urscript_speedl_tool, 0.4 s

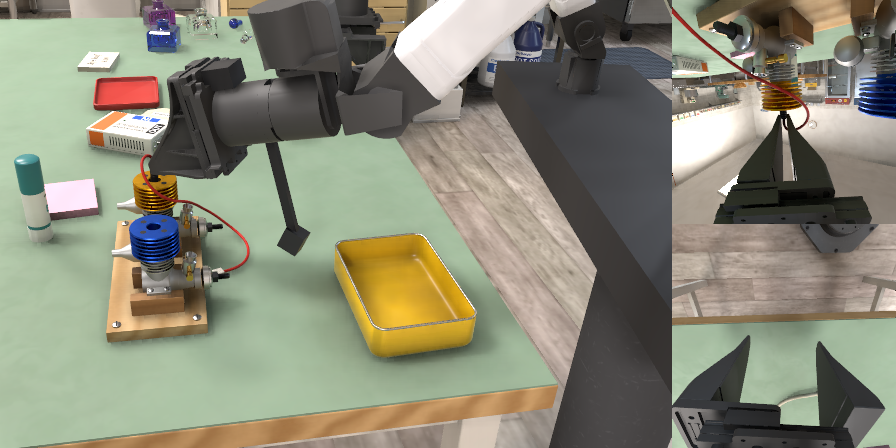R 76 376 1122, 0 100 -4, 9 -4 -100, 75. L -161 327 654, -92 26 29, -30 2 -95, 7. Camera 435, 2 51 86, 100 -4 0

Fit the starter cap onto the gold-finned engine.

speedl(in_tool([0.001, 0.000, 0.000, 0.00, 0.00, 0.00]), a=5) # right
rq_move(0) # right
speedl(in_tool([0.009, 0.000, 0.003, 0.00, -0.03, 0.01]), a=5) # left
rq_move(255) # left
